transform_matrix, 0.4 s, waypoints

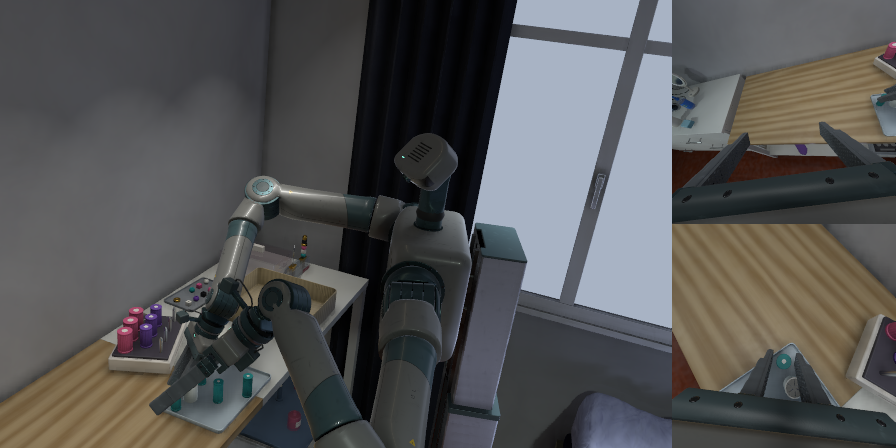R 621 116 72, 38 24 -90, 54 -84 0, 39. L 469 491 370, 67 11 -73, -8 -97 -22, 128. Base. Camera 139 1345 1059, 9 -93 -36, -99 -14 10
right matrix: 0.752 0.540 0.377 0.621 0.486 -0.841 0.237 0.116 0.445 0.005 -0.895 0.072; gripper: 0.039
left matrix: 0.736 -0.083 0.672 0.469 -0.207 -0.972 0.108 0.491 0.644 -0.219 -0.733 0.370; gripper: 0.128
base: 0.000 0.000 0.000

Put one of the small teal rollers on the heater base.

right matrix: 0.751 0.541 0.378 0.621 0.486 -0.841 0.237 0.116 0.447 0.005 -0.895 0.051
left matrix: 0.735 -0.082 0.673 0.469 -0.208 -0.972 0.108 0.491 0.645 -0.220 -0.732 0.370
